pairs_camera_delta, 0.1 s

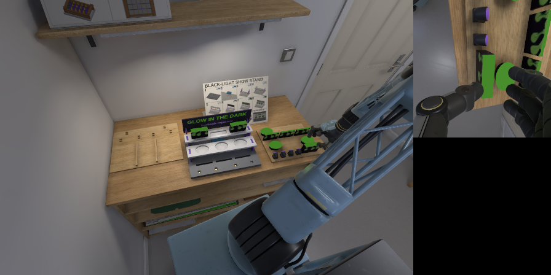R 611 27 1018, -4 43 90, -15 -89 42, 36, tips 0 -10 174, 30 49 178, 0 49 178, -30 49 178. Base. Camera 1780, 0 -64 -77

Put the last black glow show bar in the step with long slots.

grip=-4 thumb thumb_x=+0 thumb_y=+3 thumb_z=-1 index index_x=+0 index_y=-1 index_z=+0 middle middle_x=+0 middle_y=+0 middle_z=+0 ring ring_x=+0 ring_y=+0 ring_z=+0
